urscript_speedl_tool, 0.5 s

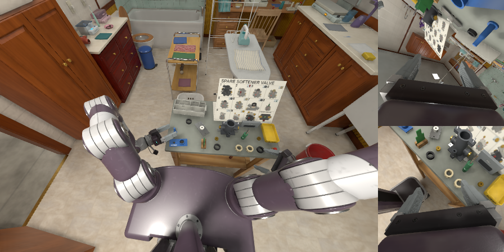R 370 628 198, -43 73 53, 62 -19 76, 94. L -106 646 378, 85 7 52, -50 43 75, 94. Base. Camera 785, 0 85 53, 100 0 0

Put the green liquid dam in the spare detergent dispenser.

speedl(in_tool([-0.007, 0.000, 0.008, 0.00, 0.00, 0.00]), a=5) # right
rq_move(0) # right
speedl(in_tool([0.009, 0.004, 0.001, 0.00, 0.00, 0.00]), a=5) # left
rq_move(0) # left
set_base([0.000, 0.000, 0.000])
